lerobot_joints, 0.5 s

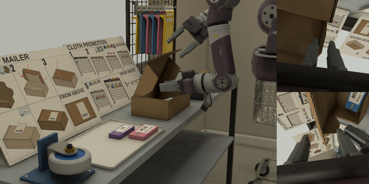R joints -26 -8 50 113 -6 -24 -65, 437 6 254, 65 37 -66, -72 2 -70, 62. L joints -22 22 88 83 16 -92 7, 436 103 127, 98 -10 -19, 9 99 -6, 24. Torso joints 758. Base. Camera -54 1307 415, 43 -87 -23, -90 -44 0
{"right_j1.pos": -26.2, "right_j2.pos": -7.7, "right_j3.pos": 49.8, "right_j4.pos": 112.9, "right_j5.pos": -5.9, "right_j6.pos": -23.8, "right_j7.pos": -65.2, "right_grip.pos": 66, "left_j1.pos": -21.7, "left_j2.pos": 22.2, "left_j3.pos": 87.7, "left_j4.pos": 83.1, "left_j5.pos": 15.6, "left_j6.pos": -91.7, "left_j7.pos": 6.9, "left_grip.pos": 25, "t1.pos": 758.2, "forward.pos": 0.0, "left.pos": 0.0, "turn_left.pos": 0.0}

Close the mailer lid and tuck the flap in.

{"right_j1.pos": -26.2, "right_j2.pos": -8.2, "right_j3.pos": 51.0, "right_j4.pos": 112.1, "right_j5.pos": -5.9, "right_j6.pos": -23.7, "right_j7.pos": -65.3, "right_grip.pos": 66, "left_j1.pos": 11.6, "left_j2.pos": 21.1, "left_j3.pos": 62.4, "left_j4.pos": 88.9, "left_j5.pos": -50.3, "left_j6.pos": -57.0, "left_j7.pos": 4.8, "left_grip.pos": 0, "t1.pos": 759.5, "forward.pos": 0.0, "left.pos": 0.0, "turn_left.pos": 0.0}
